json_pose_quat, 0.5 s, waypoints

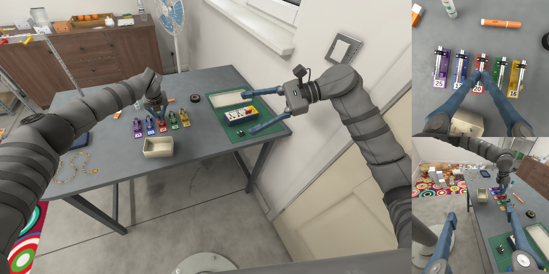R 507 -188 258, 14 88 -46, 96 -1 28, 124. L 747 156 60, 34 7 -94, 22 -98 0, 3. Camera 98 -8 624, 65 -7 -75, -10 -100 0
{"right": {"position": [0.507, -0.188, 0.258], "rotation": [0.273, -0.553, -0.650, -0.445], "gripper": 0.124}, "left": {"position": [0.747, 0.156, 0.060], "rotation": [0.019, -0.979, -0.107, -0.175], "gripper": 0.003}}

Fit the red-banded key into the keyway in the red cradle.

{"right": {"position": [0.507, -0.188, 0.257]}, "left": {"position": [0.748, 0.156, 0.050], "rotation": [0.019, -0.979, -0.106, -0.175], "gripper": 0.002}}
